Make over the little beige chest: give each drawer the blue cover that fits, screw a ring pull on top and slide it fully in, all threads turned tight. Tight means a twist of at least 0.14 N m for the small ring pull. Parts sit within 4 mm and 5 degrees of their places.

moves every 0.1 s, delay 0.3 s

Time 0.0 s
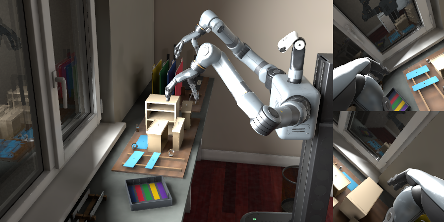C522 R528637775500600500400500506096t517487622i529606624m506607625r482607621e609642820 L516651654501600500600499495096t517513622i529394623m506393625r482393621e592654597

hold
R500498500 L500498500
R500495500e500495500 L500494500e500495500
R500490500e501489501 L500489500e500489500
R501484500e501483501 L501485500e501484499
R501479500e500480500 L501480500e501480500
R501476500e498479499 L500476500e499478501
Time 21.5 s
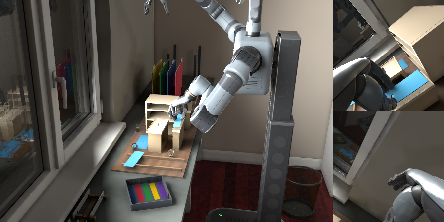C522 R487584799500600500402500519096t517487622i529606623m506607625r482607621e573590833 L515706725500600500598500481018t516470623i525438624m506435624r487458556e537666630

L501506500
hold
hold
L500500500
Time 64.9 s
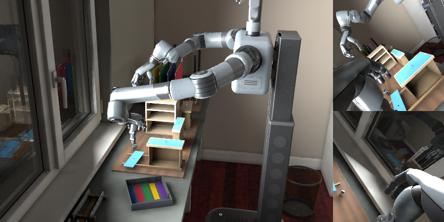C522 R469676739500600500403500477046t517516624i526578624m506578625r487540567e547629818 L468693646509597524466526410073t516498624i528408625m506409625r487460567e533622606

R492546470499494501500
R492546470499494501500e491521472
R492545471500495501500e492520469
R491544471500496501500e493520466
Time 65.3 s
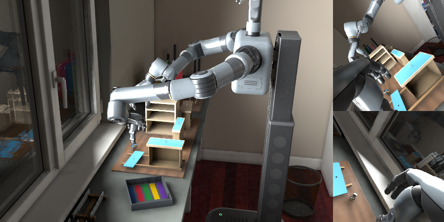C522 R466696726500600500405500467046t517516624i526578624m506578625r487540567e542640807 L468693646509597524466526410073t516498624i528408625m506409625r487460567e533622606

R492543472499496500500e495519465
R493537476499497500500e497516468
R494529482500498501500
R496518490
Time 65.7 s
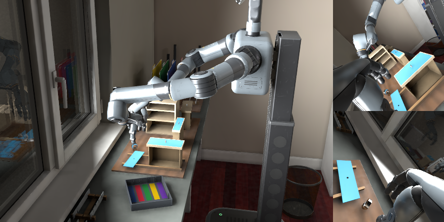C522 R463713714500600500408500461046t517516624i526578624m506578625r487540567e540646796 L468693646509597524466526410073t516498624i528408625m506409625r487460567e533622606

R498507496
hold
hold
hold
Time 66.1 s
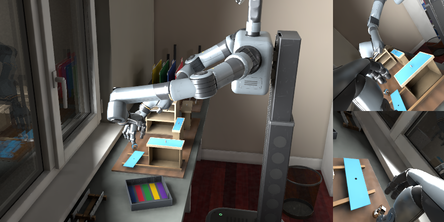C522 R461724707500600500409500458046t517516624i526578624m506578625r487540567e539651784 L468693646509597524466526410073t516498624i528408625m506409625r487460567e533622606

hold
R497508503
R495516506500501499500
R496518505
R498516502
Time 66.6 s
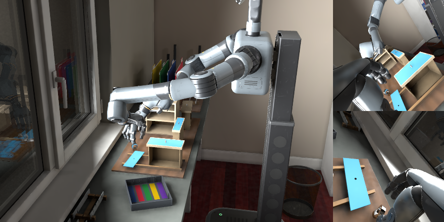C522 R460724707500600500409500459046t517516624i526578624m506578625r487540567e539652783 L468693646509597524466526410073t516498624i528408625m506409625r487460567e533622606

R499515501
R500513500
R500508500
hold
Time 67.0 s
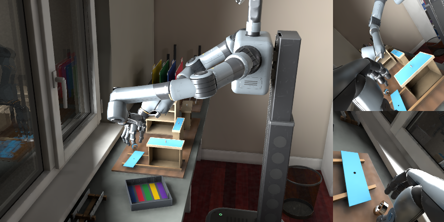C522 R459732709501600500409501460046t517516624i526578624m506578625r487540567e540655780 L468693646509597524466526410073t516498624i528408625m506409625r487460567e533622606

hold
hold
Rt500505500i500496500m500495500
hold
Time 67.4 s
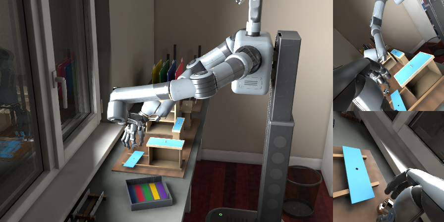C522 R459735709501600500409501460046t517516624i526578624m506578625r487540567e540656779 L468693646509597524466526410073t516498624i528408625m506409625r487460567e533622606

Rt500505500i500495500m500495500
Rt500505500i500496500m500495500
Rt500505500i500496500m500495500
Rt500505500i500496500m500495500
Rt500505500i500496500m500495500
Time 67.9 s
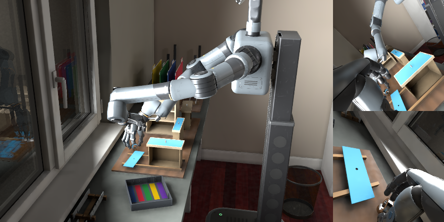C522 R459735709501600500409501460035t517521624i526573624m506572625r487540567e541656779 L468693646509597524466526410073t516498624i528408625m506409625r487460567e533622606

Rt500501499i500496500m500498500
Ri500496500m500500499
Rt500505499i500499500m500498499r500500499
Rt500511498i500498499m500495498r500500497
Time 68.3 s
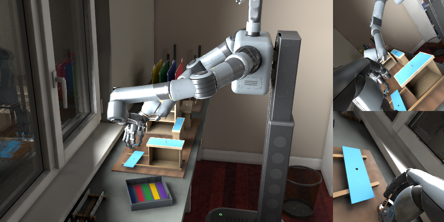C522 R459735709501600500409500460027t517524624i525568625m506568625r487540567e540656779 L468693646509597524466526410073t516498624i528408625m506409625r487460567e533622606

Rt501512498m500495499
Rt501511498i500496499m500494499r500500497
Rt501511497m500493498r500500497
Ri500495499r500500497
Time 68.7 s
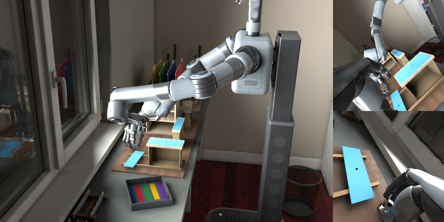C522 R459735709501600500409501460025t517526624i525568624m506568624r487540565e540656779 L468693646509597524466526410073t516498624i528408625m506409625r487460567e533622606

Rr500500497
Rr500500497
R501496500
R501488500t501511498r500501497
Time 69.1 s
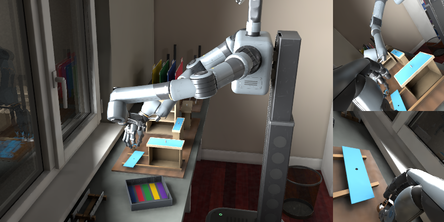C522 R459735709500600500409500460024t517527623i525568624m506568625r487540561e540656779 L468693646509597524466526410073t516498624i528408625m506409625r487460567e533622606

R501482500500499500500
R504480498500496500500e495488512
R511479493500492500500r500501499
R520479485500487500500
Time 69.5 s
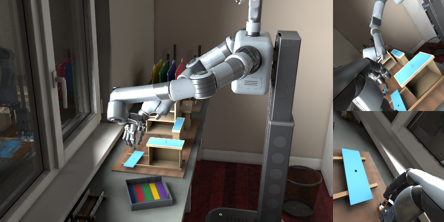C522 R459731709500600500409500459024t517527623i525568624m506568625r487541558e540654781 L468693646509597524466526410073t516498624i528408625m506409625r487460567e533622606

R524476479500483500500
R524471477500481500500t501513497i500495499m500492498r500501499
R522465476500480500500t501515496i500494498m500491497
R520463477500480499500e487470502
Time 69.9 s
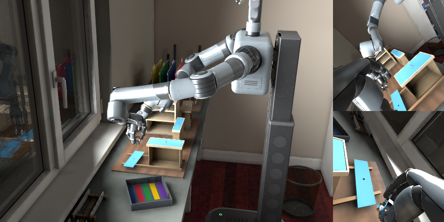C522 R466721703500600500418500443024t517527624i525568624m506568625r487542557e538649787 L468693646509597524466526410073t516498624i528408625m506409625r487460567e533622606

R518463477500480499500e487468499
R520465476500479500500e489471496
R524473475500478500500t501512497i500496500m500492497
R529485474500478499500t501514496i500495499m500491497
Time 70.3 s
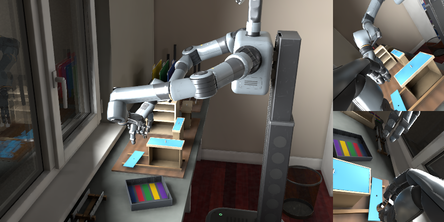C522 R475706693500600500438500421023t517527624i525567624m506567625r486543556e533637788 L468693646509597524466526410073t516498624i528408625m506409625r487460567e533622606

R533497475500480499500t501512497i500496499m500492497
R535506477500483500500t500510497i500497499m500493497
R532508480499488500500t500510498
R525504484499492500500
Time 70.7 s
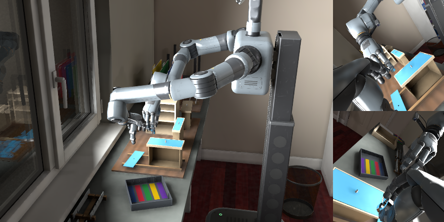C522 R487698681500600500467500406023t517527623i525567624m506567625r486543556e530631784 L468693646509597524466526410073t516498624i528408625m506409625r487460567e533622606

R515501490500495500500
R507500496
R501499499500499499500
hold
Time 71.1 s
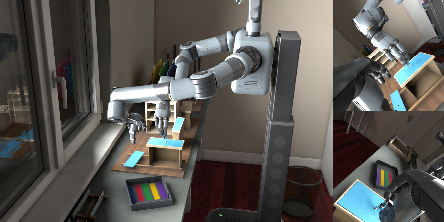C522 R498701674500600500480500402024t517527624i525567624m506567624r486543556e530632781 L468693646509597524466526410073t516498624i528408625m506409625r487460567e533622606

hold
hold
R501501501499500501500
R501502501
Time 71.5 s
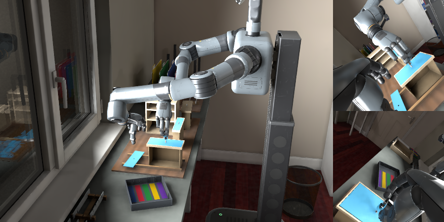C522 R498700674500600500482500402024t517527624i525567624m506567624r486543556e530632780 L468693646509597524466526410073t516498624i528408625m506409625r487460567e533622606

R500502502498501502500
R500502502498501502500
R501503501498500502500
R501504500e501502502
R500505500
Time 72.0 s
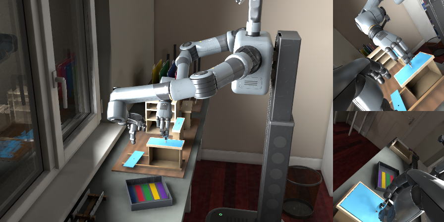C522 R498701674498600498481497402024t517527624i525567624m506567624r486543556e530634782 L468693646509597524466526410073t516498624i528408625m506409625r487460567e533622606

R500505500
R501505500
R500505501
R500503500
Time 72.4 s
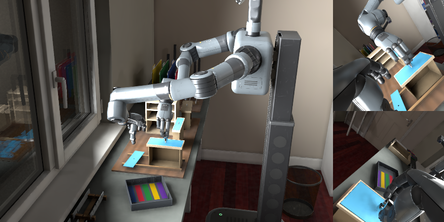C522 R498703674497600496481496402024t517527624i525567624m506567624r486543556e531635782 L468693646509597524466526410073t516498624i528408625m506409625r487460567e533622606

R500500500t501511497i500496499m500493498
Rt501512497
hold
Rm500492497
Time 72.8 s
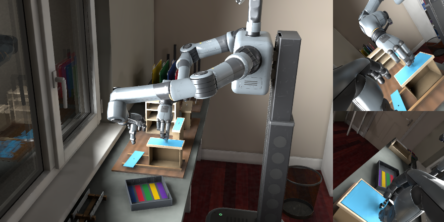C522 R499704674497600496481496402024t517527624i525567624m506568625r486543556e531635782 L468693646509597524466526410073t516498624i528408625m506409625r487460567e533622606

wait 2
Rt501510498m500493498
Rt500504499i500498500m500497499
Rt500499500i500501500m500501500
Rt500499500i500501500m500501500
Rt500498500i500502500m500502500
Rt500498500i500502500m500502500
Rt500495500i500505500m500504500r500500501
Rt500491500i501510500m500508500r500499505
Ri501508500
Ri500503500r500499505
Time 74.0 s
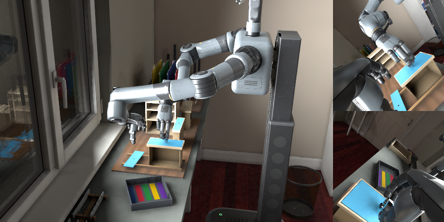C522 R498705674497600496481496402029t517525624i526570624m506571625r486543556e531635782 L468693646509597524466526410073t516498624i528408625m506409625r487460567e533622606

Rm500501499r500499505
Ri500499500r500499505
Rr500499504
hold
